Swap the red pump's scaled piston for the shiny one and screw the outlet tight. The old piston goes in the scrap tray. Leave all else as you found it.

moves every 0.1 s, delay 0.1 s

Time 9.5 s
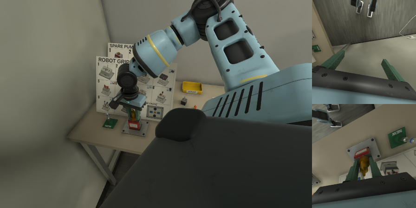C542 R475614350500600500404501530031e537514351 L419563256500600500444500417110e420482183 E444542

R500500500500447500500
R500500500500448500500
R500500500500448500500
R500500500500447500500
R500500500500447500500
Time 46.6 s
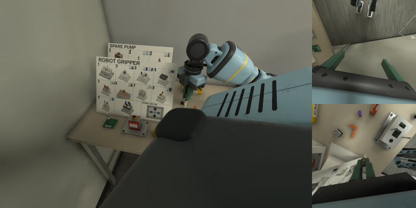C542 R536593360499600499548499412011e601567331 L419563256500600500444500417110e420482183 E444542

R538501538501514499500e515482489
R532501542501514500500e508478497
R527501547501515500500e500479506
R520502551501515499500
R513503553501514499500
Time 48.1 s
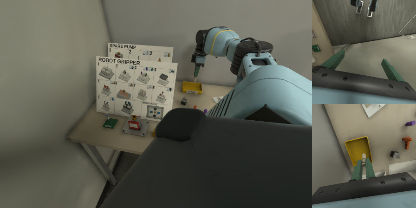C542 R563605427500600499480499402011e575544352 L419563256500600500444500417110e421482183 E444542

R500513502
hold
hold
hold
hold
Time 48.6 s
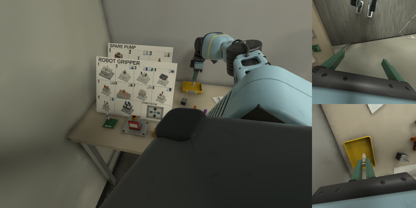C542 R563612428500600499480499402011e571544353 L419563256500600500444500417110e420482183 E444542

R500501500
R500504500
R500506500
R500506500
R500505500
R500505500
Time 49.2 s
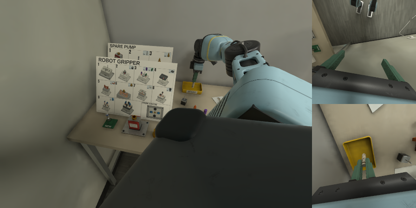C542 R563615428500600499480499402011e571545353 L419563256500600500444500417110e420482183 E444542

R500505500
R500506500
R500506499
R500505500
R500505500
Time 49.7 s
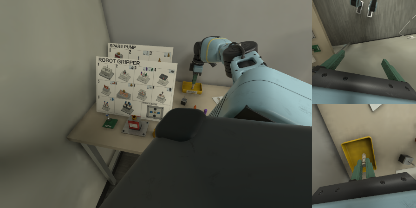C542 R563618428500600499480499402011e570546353 L419563256500600500444500417110e420482183 E444542

R500506500
R500506500e496498501
R499505500
R499504500
R500500500
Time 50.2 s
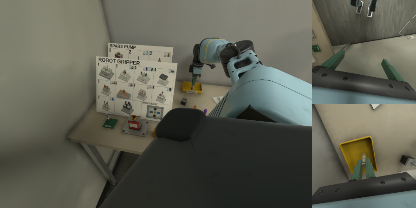C542 R563620428500600500480500402011e568546354 L419563256500600500444500417110e420482183 E444542

hold
hold
hold
hold
hold
R501500500500500500517
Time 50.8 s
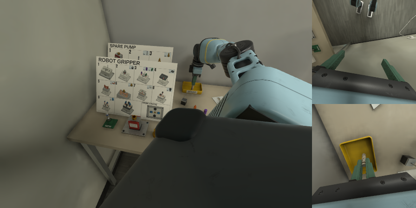C542 R563620428500600499480499402011e568546354 L419563256500600500444500417110e420482183 E444542

hold
hold
hold
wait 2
R500493500
R500485500500499500500
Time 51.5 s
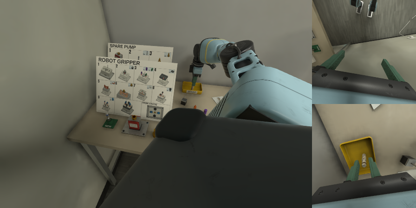C542 R563620428500600499480499402028e568546354 L419563256500600500444500417110e420482183 E444542

R500472499500498500500
R500464496500497499500
R500468485
R499479473499498500500
R499490464499497500500
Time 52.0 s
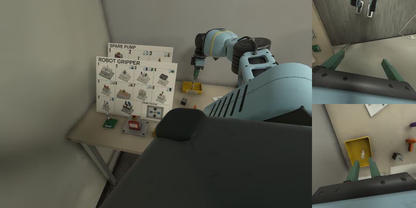C542 R563606425501600499483500401028e578543351 L419563256500600500444500417110e421482183 E444542

R498496458500497500500e540534474
R498498453500497500500e536531471
R499498448500497500500e532528470
R497499447499497500500
R497499446499497500500
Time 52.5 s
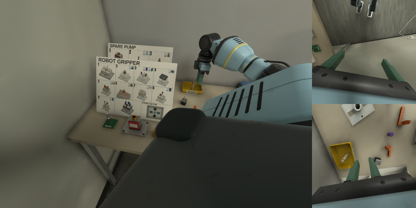C542 R562603402500600500489501401028e598559336 L419563256500600500444500417110e420482183 E444542

R493499447499496500500e522510473
R488500447498496500500e521495477
R482500449498496500500e514498483
R476500452498494500500e506505490
R469500457498492500500e499506499
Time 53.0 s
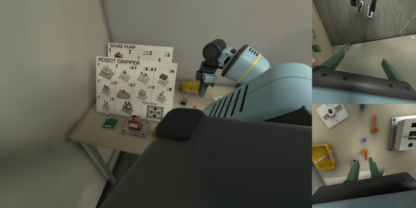C542 R556601375501600501495501400028e609564322 L419563256500600500444500417110e420482183 E444542

R464501461499492500500e495498507
R460501465499492500500
R457501468498492500500
R453501474498491500500
R451502478499491500500
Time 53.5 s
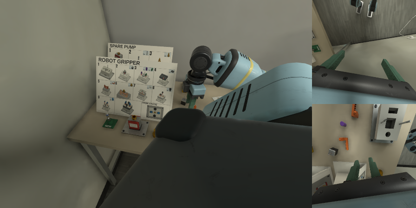C542 R536601355501600500509500400028e605563328 L419563256500600500444500417110e420482183 E444542

R450502483499492500500
R449502488499492500500
R448502494499492501500
R447503498499492501500
R447503501499492500500
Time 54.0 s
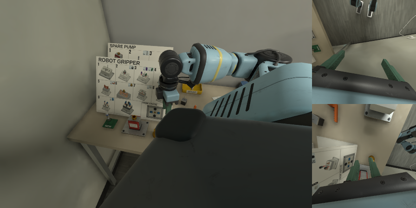C542 R509602348501600500525500403028e585547347 L419563256500600500444500417110e420482183 E444542

R447503502499492500500e444472519
R447504503499492501500e443478513
R447505503499492501500e444483509
R447505504500492501500e444487505
R447507505500492500500e445493502
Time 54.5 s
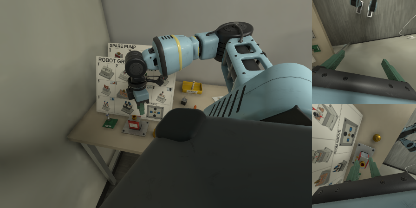C542 R480603350501600500539499408028e555532356 L419563256500600500444500417110e421482183 E444542

R447508506499492500500
R448509507499492501500
R450510508500492501500
R453511508500493501500
R463509506500494501500
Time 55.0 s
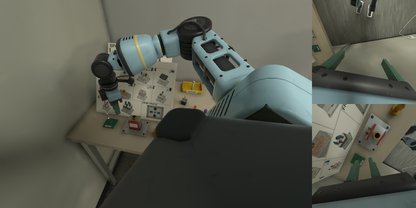C542 R453607354501600499552499415028e526530354 L419563256500600500444500417110e421482183 E444542

R475507504500496501500
R486504502
hold
R499501500500500500500
hold
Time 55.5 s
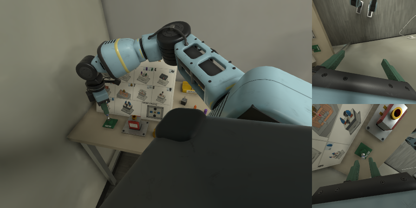C542 R441610356500600499557499418028e514533351 L419563256500600500444500417110e421482183 E444542

R500501500
R500503500
R500508501
R500514501
R499519501
R499518500
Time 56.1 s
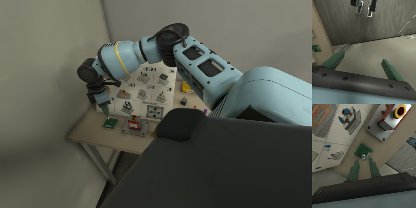C542 R441613357501600499557499418028e513534351 L419563256500600500444500417110e420482183 E444542

R500515500
R500509500
hold
hold
R500499501500500500480
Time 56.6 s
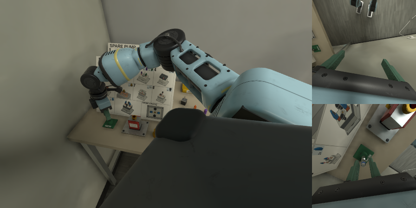C542 R441620357501600499557499418028e512537351 L419563256500600500444500417110e420482183 E444542

hold
R500500500
hold
hold
hold
R500494500500498500500
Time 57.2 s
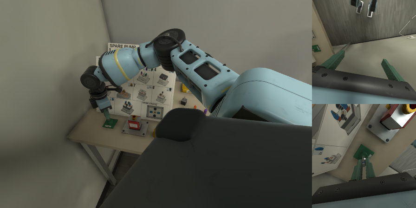C542 R441620357501600499557499418011e512537351 L419563256500600500444500417110e420482183 E444542

R500485500500496500500
R501472500500494500500e506489501
R503463499500492500500e510487502
R510459497500489500500
R520462496500488500500
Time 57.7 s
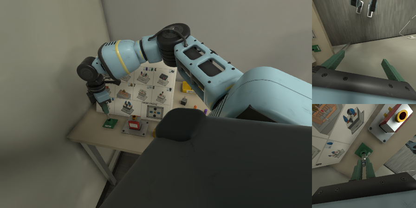C542 R441609357500600500564499424011e515533352 L419563256500600500444500417110e421482183 E444542

R533470494500487500500
R543478492500487499500
R549486490500488499500
R550491490500488500500
R544499491499489500500e545510504
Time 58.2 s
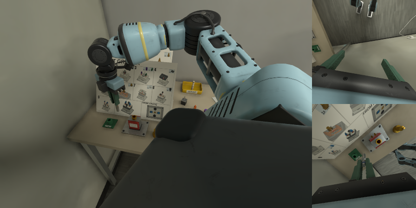C542 R459594353500600500581500441011e535526355 L419563256500600500444500417110e420482183 E444542

R534506493499492499500
R520512496500496499500
R507513499
R501509499
hold
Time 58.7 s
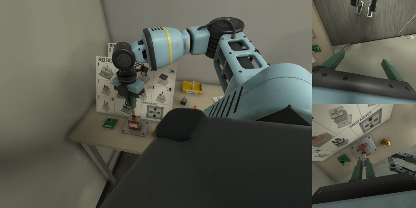C542 R475597350500600500587500451011e550530356 L419563256500600500444500417110e420482183 E444542

hold
hold
R500501501
R500502501
R500504501
R500505501
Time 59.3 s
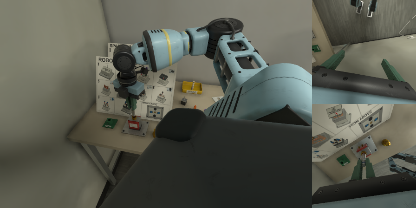C542 R475598350500600500587500451011e550530356 L419563256500600500444500417110e421482183 E444542

R500505500
R500505500
R500506500
R500506500
R500506500
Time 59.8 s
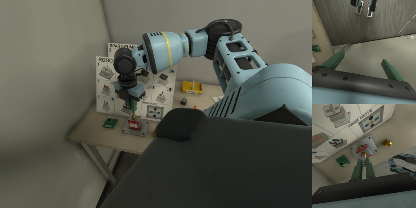C542 R475601350500600500587500451011e549531356 L419563256500600500444500417110e420482183 E444542

R500505500
R500505500
R500506500
R501506500
R501506501
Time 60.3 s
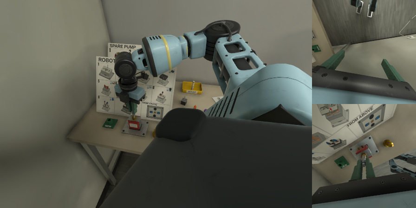C542 R475604350500600500587500451011e549532357 L419563256500600500444500417110e420482183 E444542

R500505501
R500505500
R500506500
R500506500
R500505500
